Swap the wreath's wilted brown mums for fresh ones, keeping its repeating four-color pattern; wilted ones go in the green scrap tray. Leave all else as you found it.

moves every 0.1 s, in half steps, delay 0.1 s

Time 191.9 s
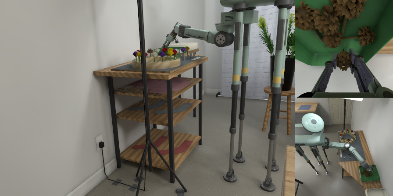C516 R540553872447579532448500415030e573512762

hold
hold
hold
R500496500
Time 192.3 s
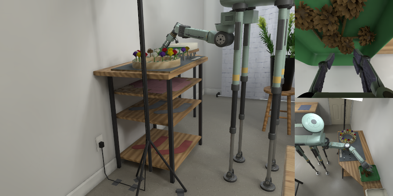C516 R540553872447579532448500415056e573512762

R504478498
R509454494
R516426487498498496500
R523408477496494492500e516450498
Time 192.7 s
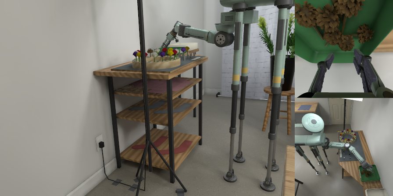C516 R541548872447579533448500415056e573510762

R529406457495492489500e504442483
R530424434493490488500
R530452409493490488500
R529478396493490488500
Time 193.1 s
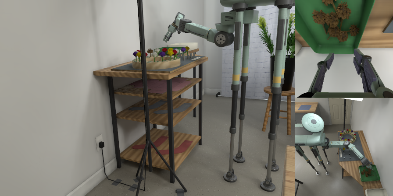C516 R546531863451583528452501412056e573500758

R527498388492490487500e445482420
R525504387492490487500
R526506385492490487500
R526508385493490486500
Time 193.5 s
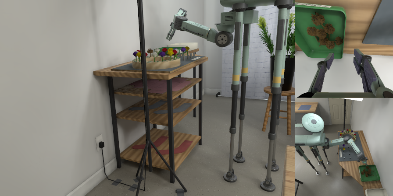C516 R552528842456587521458500409056e562496743

R526508385493488486500e462498419
R526508390494488487500e469498421
R527506388494490487500e473500422
R525506387493490486500e474508420
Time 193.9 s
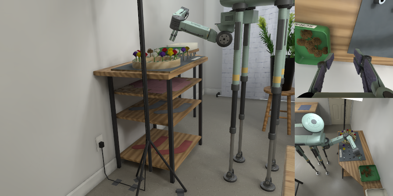C516 R557529819462591515464501407056e554496726

R525506387493490486500e479504416
R528506386493490486500e490482407
R527506388496488485500e495484403
R528506386496488485500e497496404
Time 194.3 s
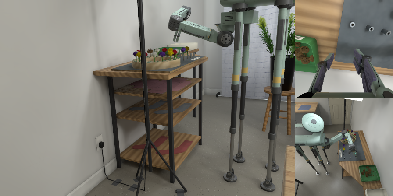C516 R562530796469595510470500404056e550495708

R526508385496490485500e495516407
R526506385496490485500e507500399
R528506386496490485500e519488390
R528506386496490485500e524496393
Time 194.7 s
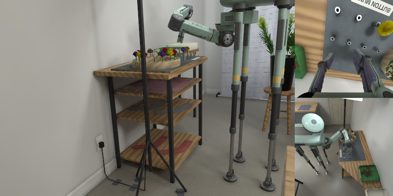C516 R567531773477597506477501403056e550495688

R527506391496490485500e522512399
R524506396496490485500e537500395
R521504415498492489500e539496410
R516502441498494492500
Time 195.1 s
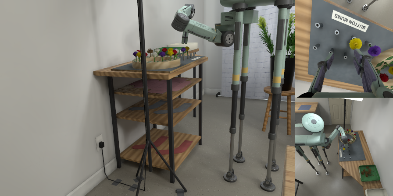C516 R573532751486599503484501401056e555495666

R508502470
hold
hold
hold
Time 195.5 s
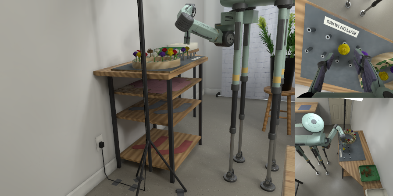C516 R575532743489599502487501401056e558496658

R500518500
R500538500
R501556498
R503562499
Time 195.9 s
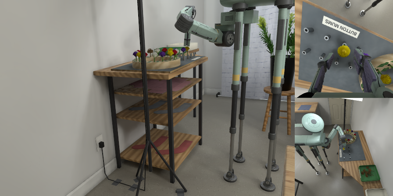C516 R575537743490599502487500401056e558498658

R501556498
R500544500
R501524498
hold
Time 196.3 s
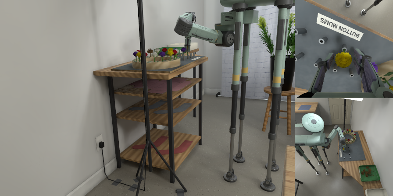C516 R575548743490599502487500401056e556503656

hold
hold
R500500500500500500476
hold
hold
